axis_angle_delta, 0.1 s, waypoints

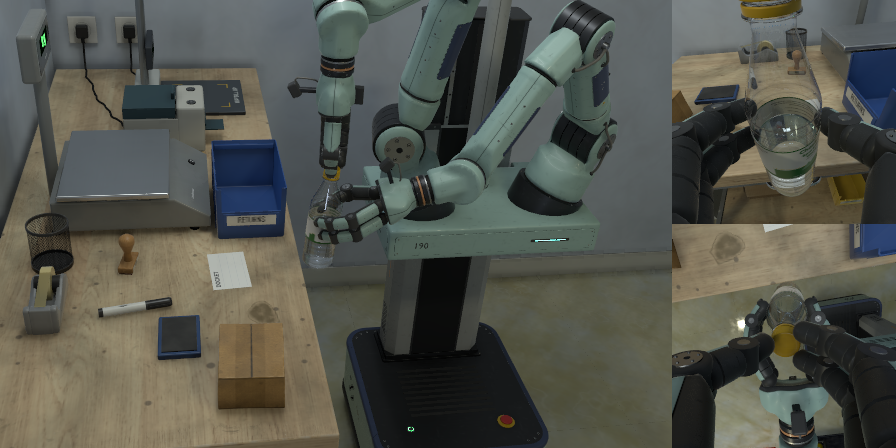R 344 -428 266, 1 0 -100, -97 23 0, 17, tips 0 -21 175, 15 18 178, -15 20 178. L 340 -433 143, -7 -95 -31, -100 7 1, 53, tips 0 40 176, 15 -35 178, -15 -36 179. Camera 1678 -685 965, -84 17 -52, 16 98 6

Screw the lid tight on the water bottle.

right position: -0.1 -0.1 -0.3; rotation: 0.04 0.46 -0.89 0.6; gripper: 0.2; thumb: 0.0 0.2 0.0; index: 0.0 -0.2 0.0; middle: 0.0 -0.5 -0.2
left position: 0.1 0.1 0.3; rotation: -0.10 -0.30 0.95 0.9; gripper: 3.8; thumb: 0.0 -2.1 -0.5; index: 0.0 1.7 -0.5; middle: 0.0 1.8 -0.5
